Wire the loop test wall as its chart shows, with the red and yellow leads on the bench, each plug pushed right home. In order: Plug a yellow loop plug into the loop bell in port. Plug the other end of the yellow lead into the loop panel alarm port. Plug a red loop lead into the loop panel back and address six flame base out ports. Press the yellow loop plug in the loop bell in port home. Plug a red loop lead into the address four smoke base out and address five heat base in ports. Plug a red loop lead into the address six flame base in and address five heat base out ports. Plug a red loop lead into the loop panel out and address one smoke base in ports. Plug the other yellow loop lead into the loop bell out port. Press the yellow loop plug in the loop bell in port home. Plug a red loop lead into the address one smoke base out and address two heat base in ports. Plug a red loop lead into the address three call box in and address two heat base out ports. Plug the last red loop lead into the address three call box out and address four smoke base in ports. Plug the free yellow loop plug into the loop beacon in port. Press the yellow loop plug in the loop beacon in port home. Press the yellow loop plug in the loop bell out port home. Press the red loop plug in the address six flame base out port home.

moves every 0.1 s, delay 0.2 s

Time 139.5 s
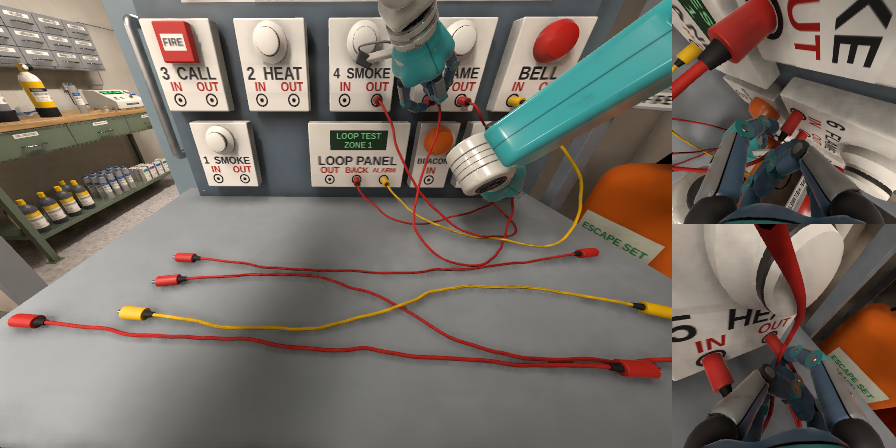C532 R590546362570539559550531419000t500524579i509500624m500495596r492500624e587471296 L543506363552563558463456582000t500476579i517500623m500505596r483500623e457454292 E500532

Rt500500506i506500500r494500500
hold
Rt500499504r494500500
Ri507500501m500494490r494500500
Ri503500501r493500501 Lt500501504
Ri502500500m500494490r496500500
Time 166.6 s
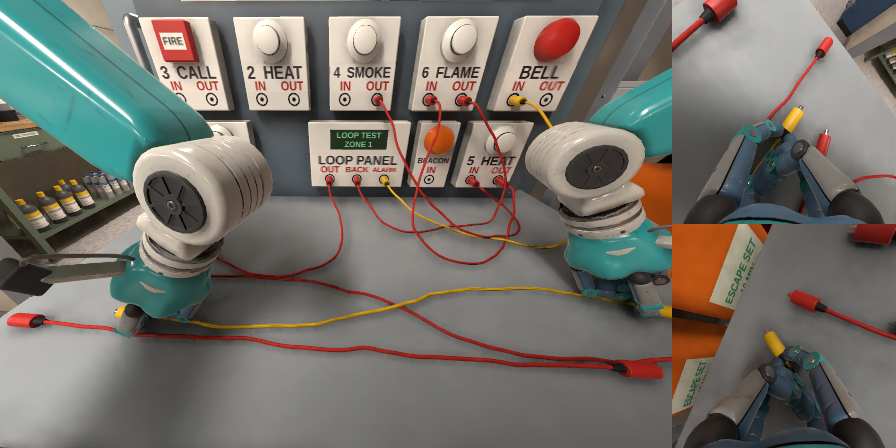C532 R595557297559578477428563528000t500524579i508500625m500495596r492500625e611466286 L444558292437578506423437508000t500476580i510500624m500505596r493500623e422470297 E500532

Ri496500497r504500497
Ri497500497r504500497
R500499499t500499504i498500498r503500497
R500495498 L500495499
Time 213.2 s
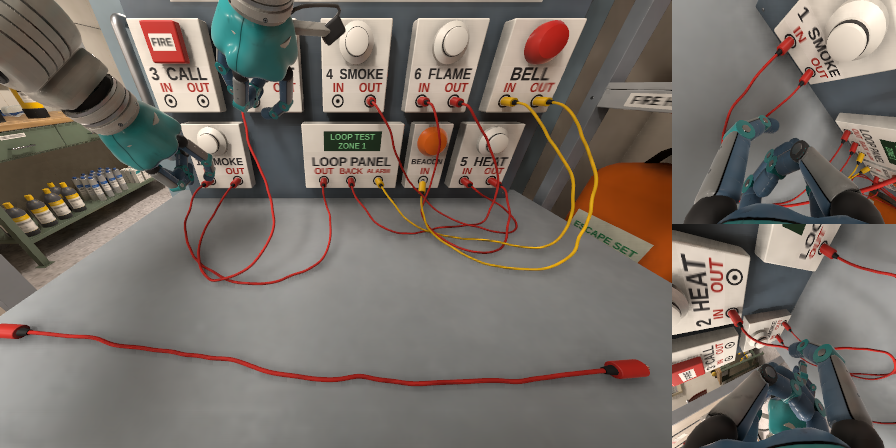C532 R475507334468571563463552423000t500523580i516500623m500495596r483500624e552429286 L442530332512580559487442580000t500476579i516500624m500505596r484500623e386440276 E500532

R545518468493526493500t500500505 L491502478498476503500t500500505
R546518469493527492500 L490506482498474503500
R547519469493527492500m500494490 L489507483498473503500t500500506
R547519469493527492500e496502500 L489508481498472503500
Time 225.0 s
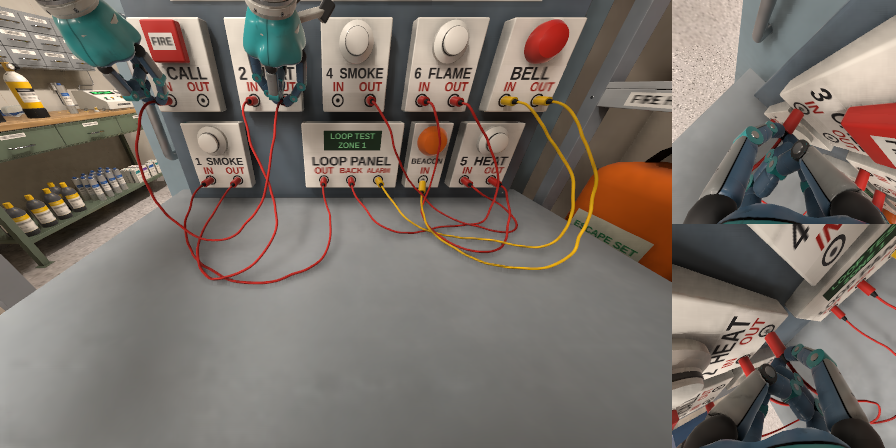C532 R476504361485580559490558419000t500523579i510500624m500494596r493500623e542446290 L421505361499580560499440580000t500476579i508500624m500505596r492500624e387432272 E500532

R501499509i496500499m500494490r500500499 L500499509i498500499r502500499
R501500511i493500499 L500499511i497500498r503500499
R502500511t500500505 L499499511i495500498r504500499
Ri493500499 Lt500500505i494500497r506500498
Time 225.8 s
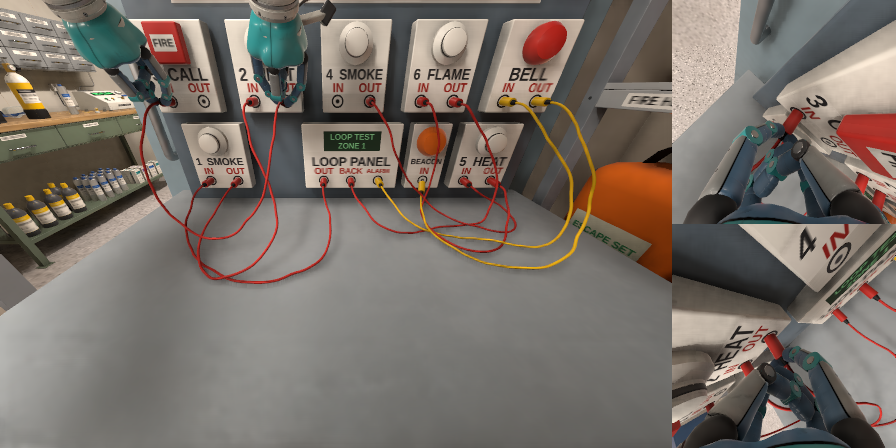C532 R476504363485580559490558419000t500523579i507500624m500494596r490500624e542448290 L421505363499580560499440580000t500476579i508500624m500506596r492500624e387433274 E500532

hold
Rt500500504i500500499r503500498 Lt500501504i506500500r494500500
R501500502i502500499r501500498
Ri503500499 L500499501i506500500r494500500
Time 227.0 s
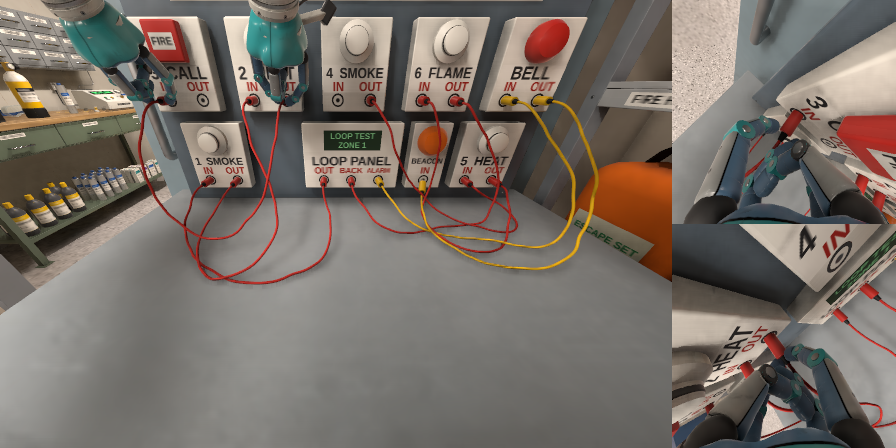C532 R477505363485580559490558419000t500524580i510500623m500495596r492500623e542448290 L421505363499580560499440580000t500476580i516500624m500505596r483500624e387433273 E500532

Ri493500499r507500499
Rt500500505i501500500r496500500
Ri506500500r494500500 Lt500500505
Ri506500500r494500500
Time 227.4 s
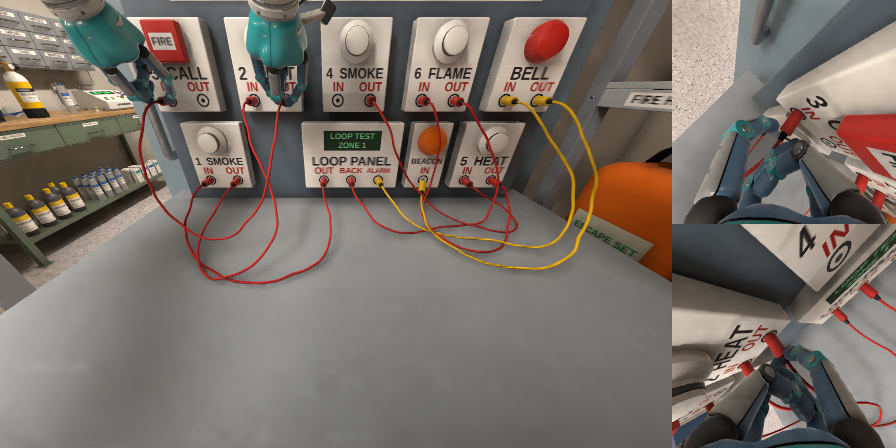C532 R476504363485580559490558419000t500524579i509500625m500495596r492500625e542448290 L421505363499580560499440580000t500476579i517500624m500505596r483500624e387433273 E500532

Ri506500500r494500500
Ri506500500r494500500
Ri501500500r494500500 L500498499
Rt500500504i500500499r498500499
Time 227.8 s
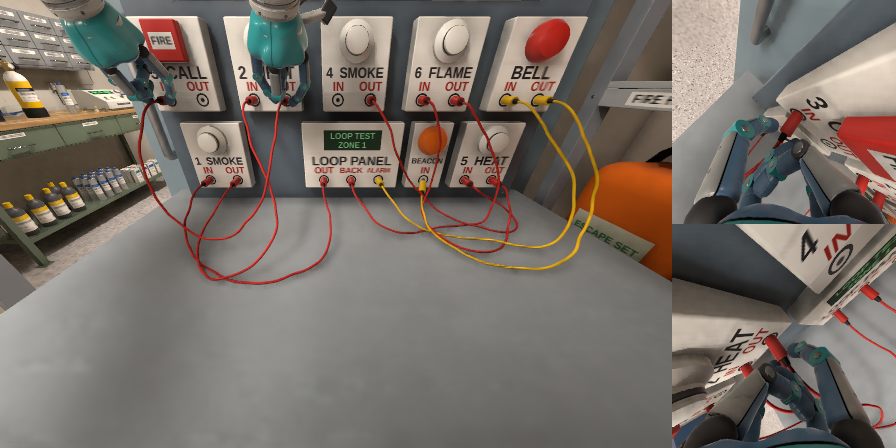C532 R477504363485579559490558419000t500524580i515500625m500495596r485500625e542448290 L421505363499580560499440580000t500476579i517500624m500505596r483500624e387433273 E500532

Rt500499504
Ri500500499r501500499 Lt500501504
hold
Rt500500505
Lt500500505
Rt500500506
R500498498 L500498498t500500506
R500495495 L500496496
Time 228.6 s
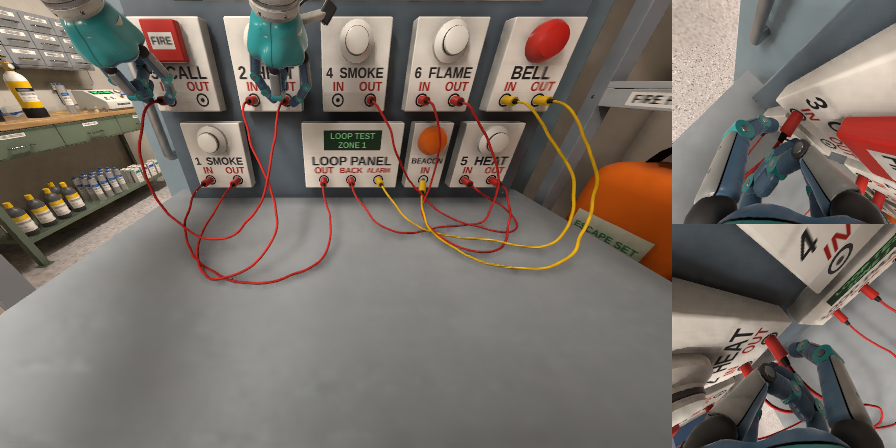C532 R477505363485579559490558419000t500524579i516500624m500494596r483500623e542448290 L421505363499580560499440580000t500476579i517500624m500506596r483500624e387433273 E500532

R501493491 L500494492
R504492482t500500504e510480497 L500492483
R507493472 L500493474t500500504
R511496460 L500496463
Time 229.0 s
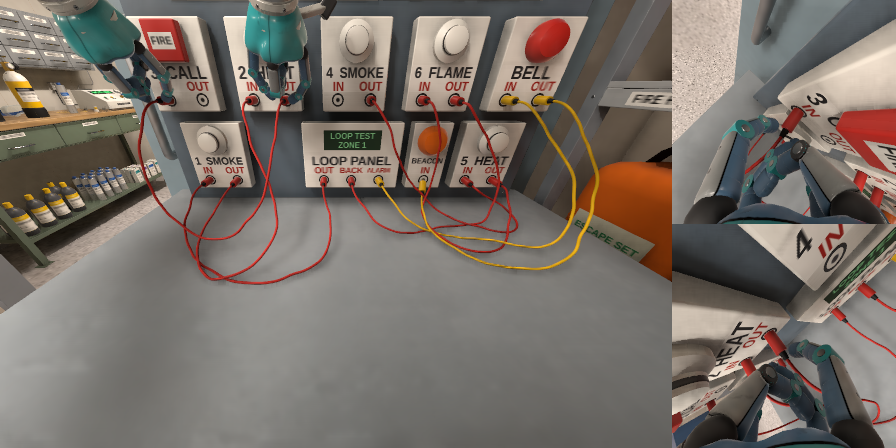C532 R477503359485579559490558419000t500524580i516500624m500495596r483500623e544443289 L421504359499580560499440580000t500476580i517500624m500505596r483500624e386431270 E500532

R516502451500501500500 L501501454500499500500
R522508447500505499500e516469489 L502508449499495500500e479503478
R529513447499509499500t500500505e510473488 L503512448499491500500e484505484
R536516451499515498500 L505516451500486500500t500500505e494503495
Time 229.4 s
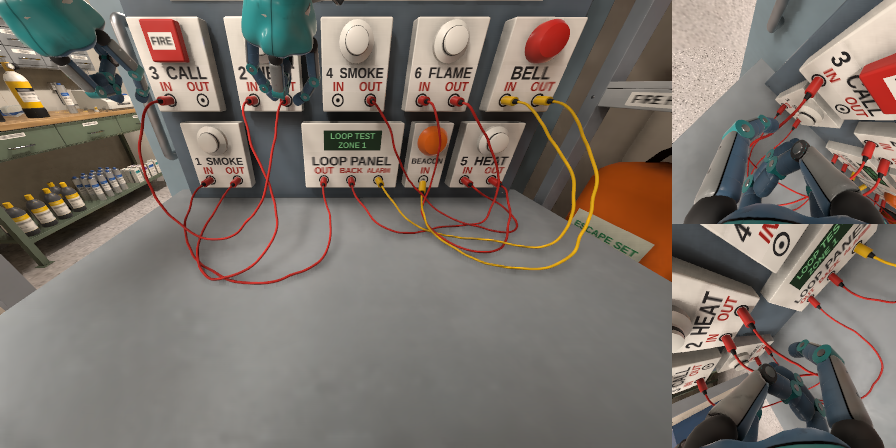C532 R484504340487579560488558420000t500524579i516500624m500494596r483500623e552430286 L421504341497580560497440580000t500476579i517500624m500505596r483500624e378430261 E500532

R542517456498520498500 L508517457500481500500t500500506
R546518459498524497500 L510519468500477501500
R547519460498525497500 L510519479500474501500
R548519461498526497500t500500504 L510519482500473500500
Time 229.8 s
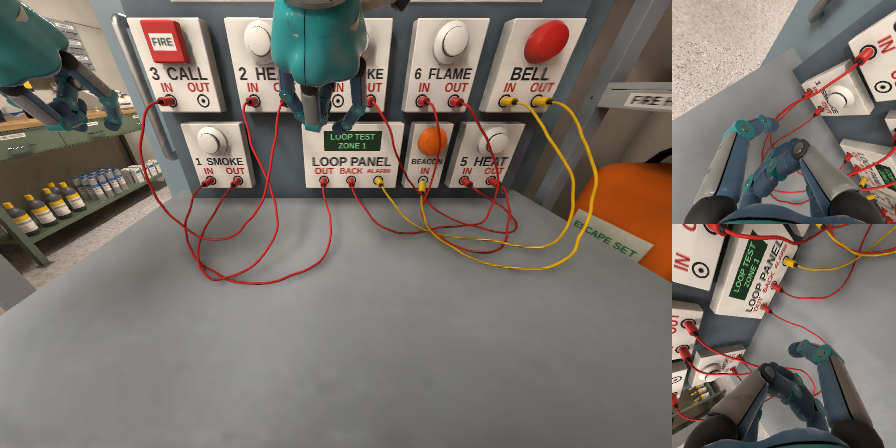C532 R502512321505581559469558424000t500524580i516500624m500495596r483500623e555423283 L424512323481580557477440576000t500476580i517500624m500505596r483500624e379432264 E500532

R549519461498526497500e498499499 L510519479500473500500t500501504
R548519460498526497500 L510519474500473500500
R548519460498526497500 L509519469501473500500
R548519461498527497500t500500505 L509520466501472500500
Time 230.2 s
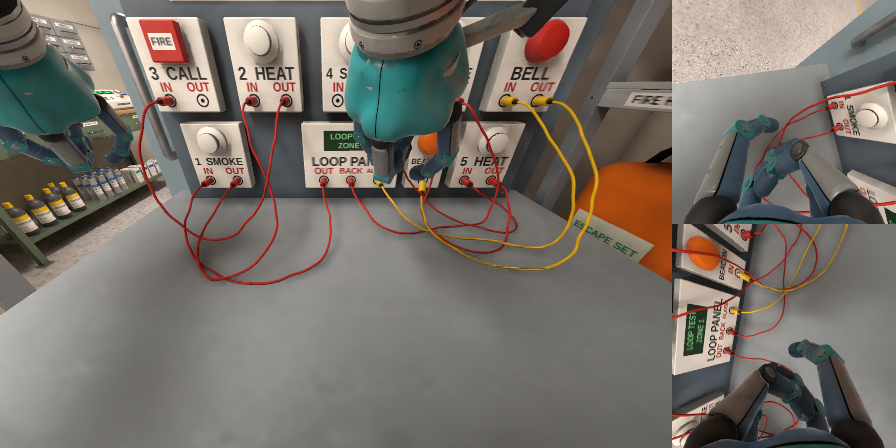C532 R526521302532581549443558442000t500524579i516500624m500495596r483500623e555422282 L428522312458579544447439558000t500477579i517500624m500505596r483500624e392435277 E500532

R548519462498526497500 L510520463500473500500t500500505e531517523
R548519462498526497500e505512508 L510519460500473500500e529517520
R549519462499526497500 L509519457500473500500t500500506e526520517
R548518465499526497500 L509519456500473500500
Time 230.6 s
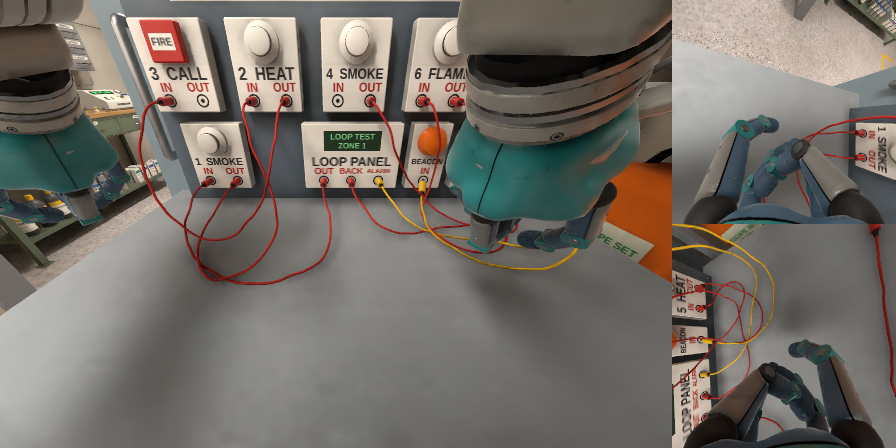C532 R544529287549581532428559462000t500524579i516500624m500494596r483500623e557427285 L431530298445578528430438536000t500476579i517500624m500506596r483500624e404442287 E500532

R548519469498525497500 L509520455500474500500
R546521471498522497500t500500504 L508522453500478501500
R541523472499518498500t500499504 L507524453500482500500t500500504
R533524473499512499500 L506524456500488500500t500501504
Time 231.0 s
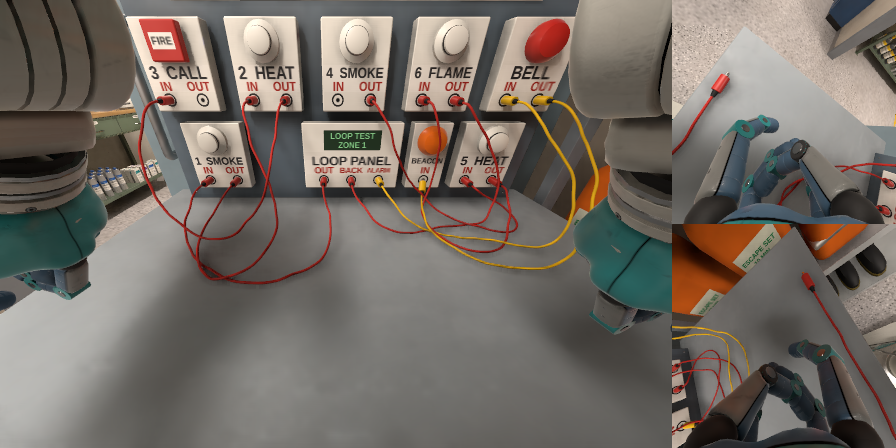C532 R565537273561579511422562488000t500524580i516500624m500495596r483500623e565434290 L435538278437578506423437509000t500476580i517500624m500505596r483500624e413453293 E500532

R525524475499507499500 L505522462500493500500
R516519481500503499500t500500505 L504517471
R509513487 L502512480t500500505
R504506493t500500506 L501506490
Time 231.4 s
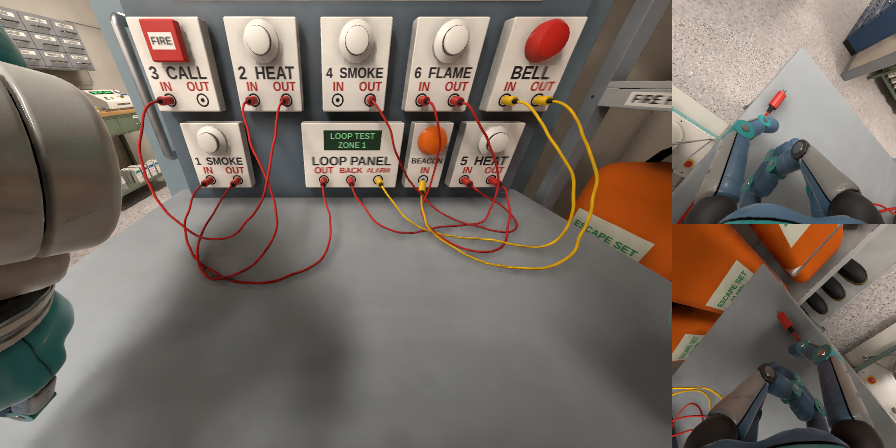C532 R577547263563578502422563498000t500523579i516500624m500494596r483500623e568446295 L437548262437578499422437499000t500477579i517500624m500506596r483500624e420466296 E500532

Lt500500506
R500499499
hold
Rt500500504
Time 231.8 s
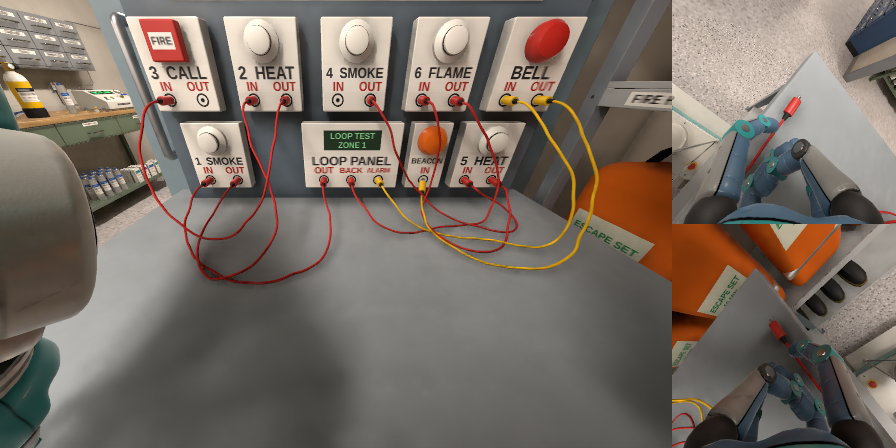C532 R578549261563578502422563498000t500524580i516500624m500495596r483500623e568449295 L437550260437578499422437499000t500476580i517500624m500506596r483500624e422468297 E500532

Lt500500504
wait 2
R505505500500501500500 L494504499
R511511500500502501500t500500505e515512503 L488510499
R515515500500502501500e525520503 L485514499t500500505
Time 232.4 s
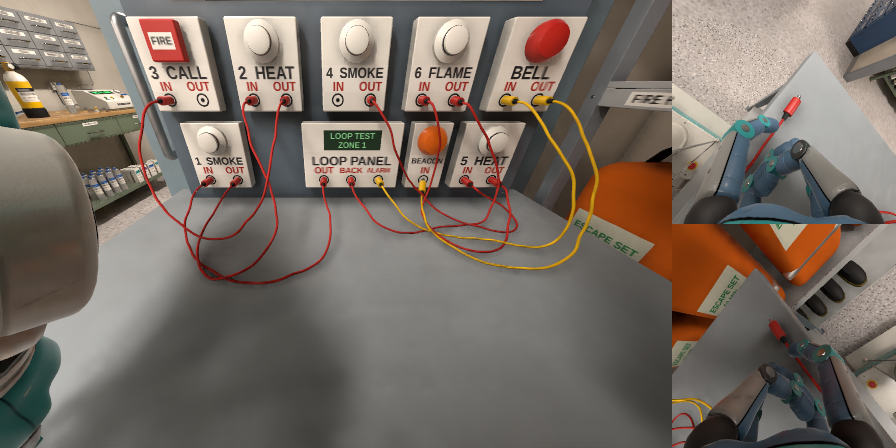C532 R578550262563578502422563498000t500524579i516500624m500494596r483500623e568450296 L437550260437578499422437499000t500476579i517500624m500505596r483500624e421469297 E500532

R515515500500502500500e529523502 L486515500
R512512500e526519501 L489512500
R508508500e516513500 L492508499
Rt500500504e509507500 L496503499
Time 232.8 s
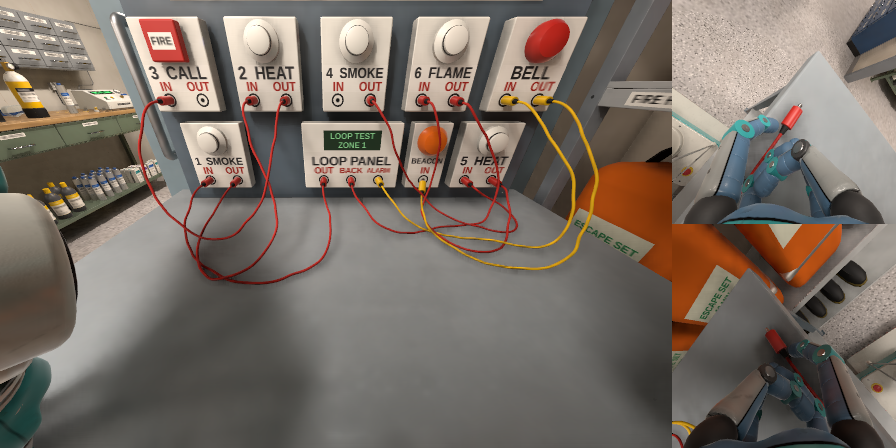C532 R584557262563578500422563500000t500524580i516500624m500495596r483500623e579458296 L431557260437578499422437499000t500476579i517500624m500505596r483500624e417472296 E500532

Rt500499504
R500499499i502500500 Lt500501504
Ri502500499
Rt500500505i503500499
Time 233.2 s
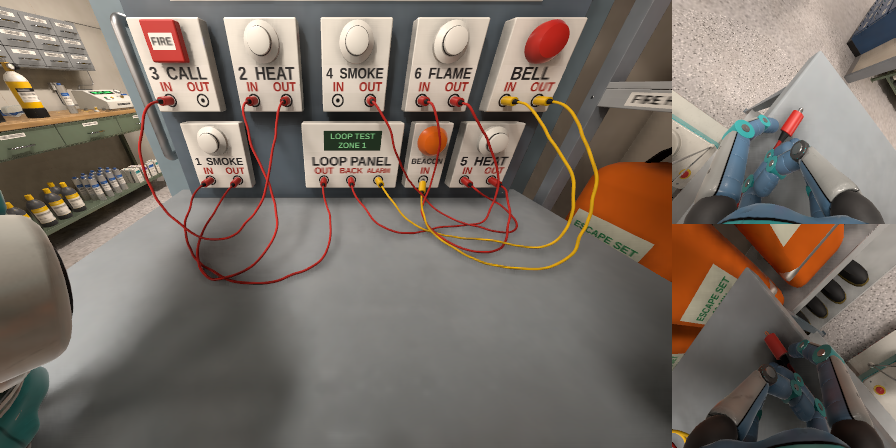C532 R585558262563578500422563500000t500523579i516500623m500494596r483500623e582460296 L430558260437578499422437499000t500476580i517500624m500505596r483500624e416473296 E500532

Ri501500500 Lt500500505
Rt500500506
Ri499500501 Lt500500506
Ri499500500 Li494500500r506500500
Ri499500500
Rt500500504i499500500 Li494500500r506500500
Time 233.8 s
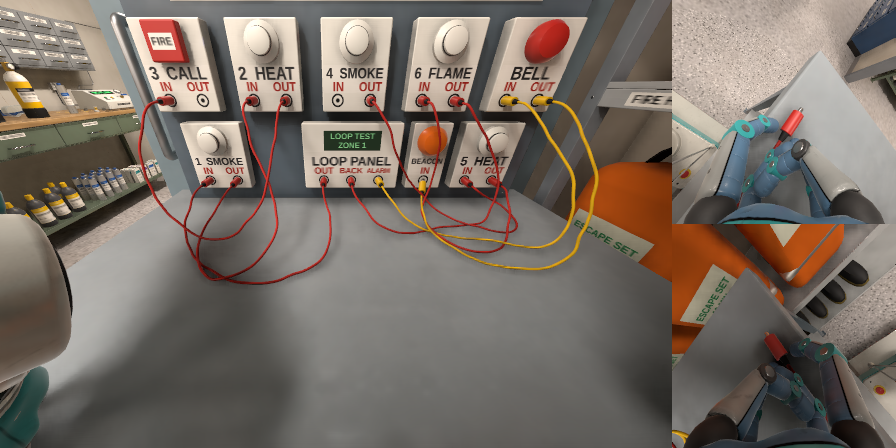C532 R585558262563578500422563500000t500524580i517500623m500494596r483500623e582460296 L430558260437578499422437499000t500476579i517500624m500506596r483500624e416473296 E500532

Lt500500504i493500499r507500499
Lt500501504
hold
Li495500499r504500499
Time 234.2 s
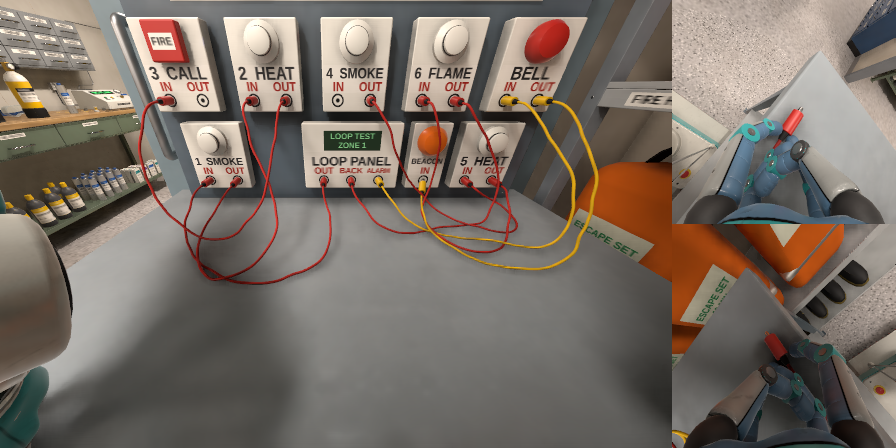C532 R585558262563578500422563500000t500524580i517500623m500495596r483500623e582460296 L430558260437578499422437499000t500476580i510500624m500505596r490500624e416473296 E500532

Rt500500505 Lt500500505i493500498r506500498
Li491500497r508500497
Lt500500506i490500496r510500496
Li489500494r512500494
Lr512500493
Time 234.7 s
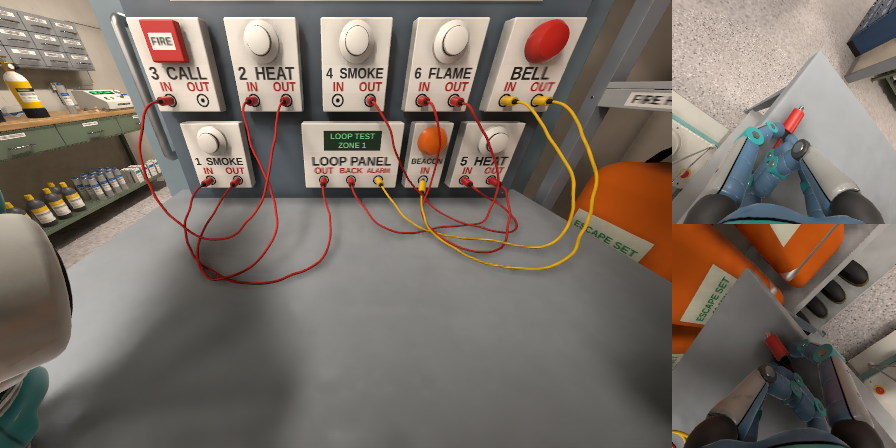C532 R585558262563578500422563500000t500524579i516500623m500494596r483500623e582460296 L430558260437578499422437499000t500476579i508500625m500506596r491500624e416473296 E500532

Rt500500504
Ri501500500
hold
Ri494500500r506500500
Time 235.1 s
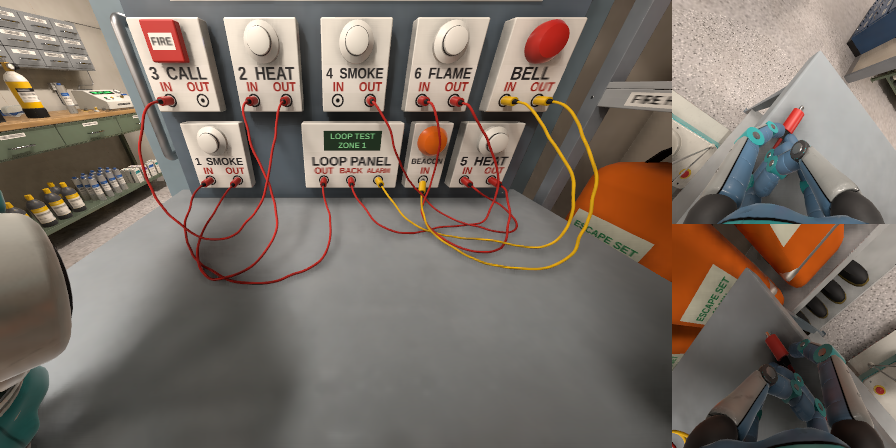C532 R585558262563578500422563500000t500524579i517500623m500495596r483500623e582460296 L430558260437578499422437499000t500476580i508500624m500505596r492500624e416473296 E500532

Rt500500505
Ri494500500r506500500
Ri494500499r507500499
Ri494500500r506500500
Ri494500500r506500500
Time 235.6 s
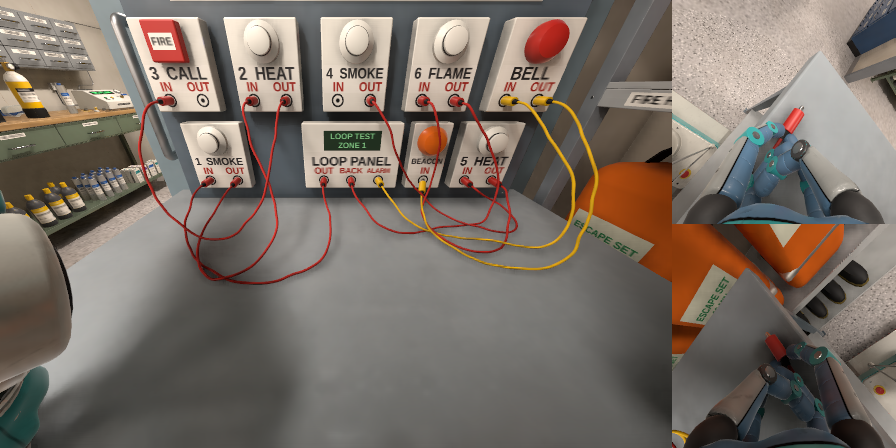C532 R585558262563578500422563500000t500524579i512500624m500495596r488500624e582460296 L430558260437578499422437499000t500476580i508500624m500505596r492500624e416473296 E500532

Ri494500499r507500499
Ri492500498r509500497
Rt500499504i490500496r511500494
Ri488500494r509500495
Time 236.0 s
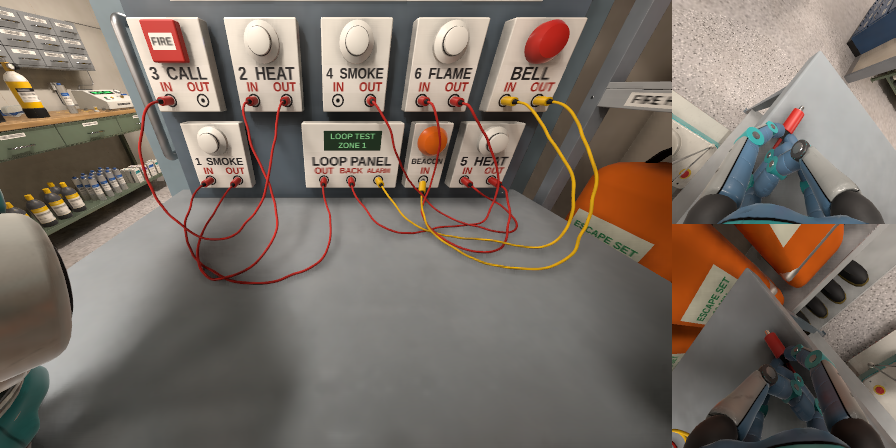C532 R585558262563578500422563500000t500524580i509500625m500495596r491500625e582460297 L430558260437578499422437499000t500476580i508500624m500505596r492500624e416473296 E500532

Ri489500494r506500496
Rt500500505i490500495r505500497
Ri492500495r504500497
R500498503t500500506i493500496e504500499 L500497503
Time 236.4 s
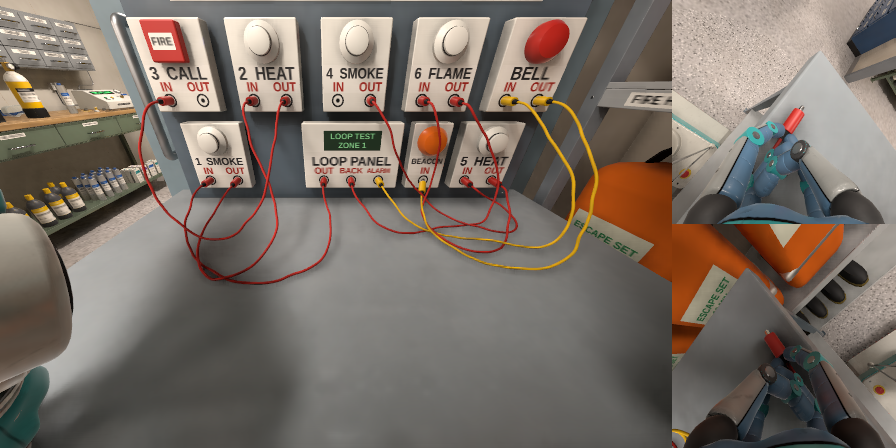C532 R585558262563578500422563500000t500523579i508500625m500494596r491500625e582460297 L430558260437578499422437499000t500476580i508500624m500505596r492500624e416473296 E500532

R499494508i494500496r506500496e513498497 L500493508
R497487515500499500500r508500495e521492495 L501487515500501500500
R493480523500497500500e521484494 L503481520500503501500
R486475531501493501500e509476494 L504476526499506502500
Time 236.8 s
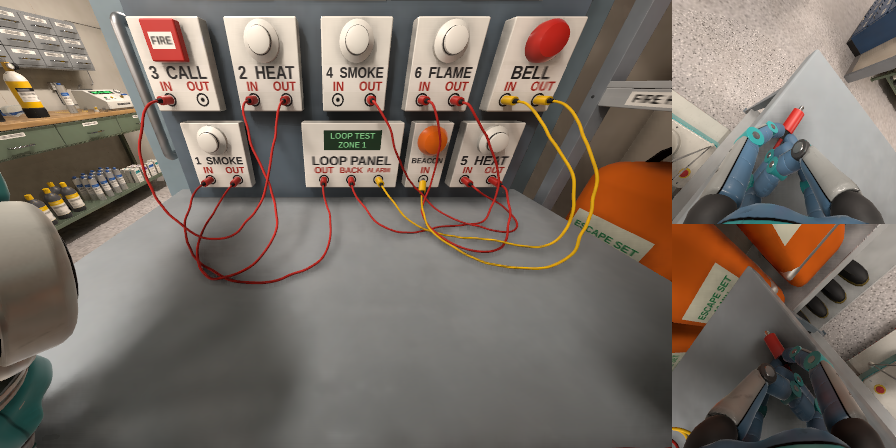C532 R585556264563578500422563500000t500524580i508500624m500494596r490500624e587458295 L430556262437578499422437499000t500476580i508500624m500505596r492500624e415469295 E500532

R478474537501488501500 L504475529497511503500
R470473541501483501500 L503475529496516504500
R463474542502478501500 L503477526495520505500
R459476538503475502500 L503478524495522506500
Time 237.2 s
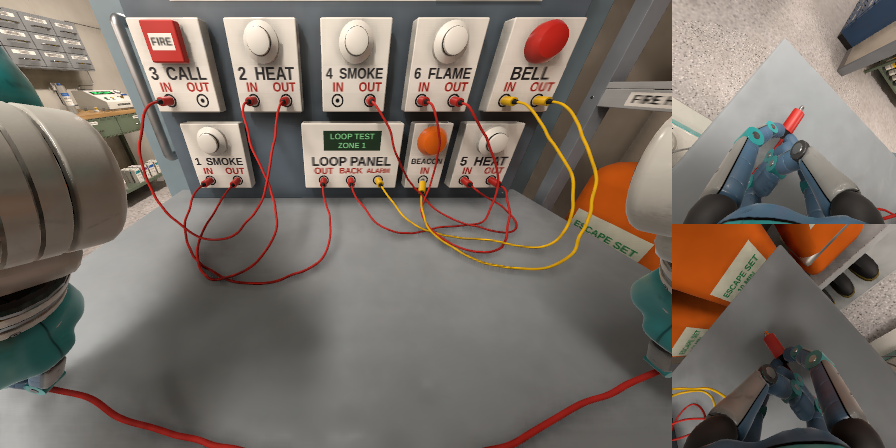C532 R577546279561579509422562490000t500524580i508500624m500495596r491500623e586447293 L431547274435576505425435511000t500476580i508500624m500505596r492500624e415458295 E500532

R458476532503475502500 L503478525495523507500
R459476525502475502500 L503479525494523507500
R459476520502475502500 L503479526494523507500
R459477517502475503500 L503478528494524506500
